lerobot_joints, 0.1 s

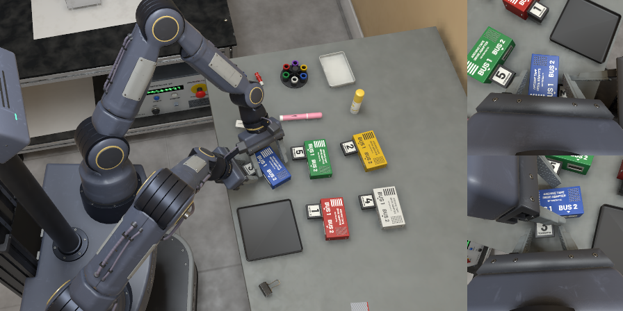R joints -50 64 6 97 82 -28 107, 414 230 20, 52 32 -79, 53 -85 0, 54. L joints 29 32 9 108 26 29 75, 481 242 34, 31 -50 -81, -85 -53 1, 72. Torso joints 390. Camera 408 -467 1461, -2 46 -89, 100 2 -1
{"right_j1.pos": -49.9, "right_j2.pos": 63.8, "right_j3.pos": 5.6, "right_j4.pos": 97.3, "right_j5.pos": 82.3, "right_j6.pos": -28.0, "right_j7.pos": 106.7, "right_grip.pos": 49, "left_j1.pos": 29.0, "left_j2.pos": 32.2, "left_j3.pos": 8.7, "left_j4.pos": 108.3, "left_j5.pos": 26.3, "left_j6.pos": 29.4, "left_j7.pos": 74.8, "left_grip.pos": 65, "t1.pos": 389.8}

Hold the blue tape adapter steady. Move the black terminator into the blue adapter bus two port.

{"right_j1.pos": -50.0, "right_j2.pos": 63.9, "right_j3.pos": 5.7, "right_j4.pos": 97.1, "right_j5.pos": 82.7, "right_j6.pos": -28.1, "right_j7.pos": 106.3, "right_grip.pos": 13, "left_j1.pos": 29.1, "left_j2.pos": 32.2, "left_j3.pos": 8.7, "left_j4.pos": 108.3, "left_j5.pos": 26.3, "left_j6.pos": 29.5, "left_j7.pos": 74.8, "left_grip.pos": 29, "t1.pos": 389.8}
